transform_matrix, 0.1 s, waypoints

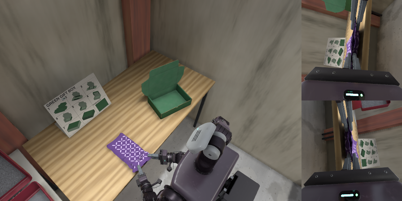R 376 -57 813, 85 50 -17, 22 -3 98, 5. L 377 47 812, 85 -50 -17, -22 -3 -98, 4. Base. Camera 30 379 2073, 40 -50 -77, -77 -64 1
right matrix: -0.481 0.218 0.849 0.376 0.866 -0.034 0.499 -0.057 0.137 0.975 -0.172 0.813; gripper: 0.005
left matrix: -0.478 -0.215 0.852 0.377 -0.868 -0.033 -0.495 0.047 0.135 -0.976 -0.171 0.812; gripper: 0.004
base: 0.000 0.000 0.000

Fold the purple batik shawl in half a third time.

right matrix: -0.428 0.458 0.779 0.401 0.866 -0.038 0.498 -0.056 0.258 0.888 -0.381 0.838; gripper: 0.000
left matrix: -0.431 -0.458 0.778 0.406 -0.866 -0.034 -0.500 0.045 0.255 -0.888 -0.382 0.842; gripper: 0.000
